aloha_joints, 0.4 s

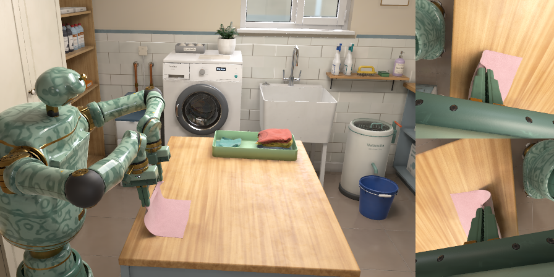R joints 112 36 -91 123 126 -108 31, 431 -116 124, 14 0 -99, -99 0 -14, 2. L joints 116 34 -100 122 120 -97 27, 433 106 102, 15 -2 -99, 99 -1 15, 2. Torso joints 259. Base. Camera 701 -1208 778, -6 93 -36, 100 7 1
[2.020, 0.597, -1.745, 2.138, 2.099, -1.692, 0.467, 0.02, 1.947, 0.630, -1.590, 2.138, 2.206, -1.886, 0.536, 0.02, 0.259, 0.000, 0.000, 0.000]

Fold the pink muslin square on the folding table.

[2.016, 0.594, -1.750, 2.132, 2.101, -1.695, 0.465, 0.04, 1.942, 0.631, -1.595, 2.139, 2.199, -1.886, 0.537, 0.00, 0.259, 0.000, 0.000, 0.000]
